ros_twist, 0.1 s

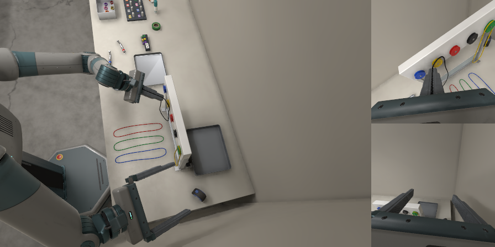R 649 -322 1338, 90 19 -39, 10 -96 -25, 128. L 693 101 1106, 73 -13 -67, -39 -88 -25, 3. Base. Camera 593 -355 1949, 20 33 -92, 96 -26 11

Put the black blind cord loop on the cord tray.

right_twist: {linear: {x: -0.001, y: -0.004, z: -0.001}, angular: {x: 0.00, y: 0.00, z: 0.00}}
right_gripper: {position: 0.128}
left_twist: {linear: {x: -0.068, y: 0.063, z: 0.022}, angular: {x: 0.12, y: 0.05, z: 0.02}}
left_gripper: {position: 0.004}
cmd_vel: {linear: {x: 0.000, y: 0.000}, angular: {z: 0.00}}
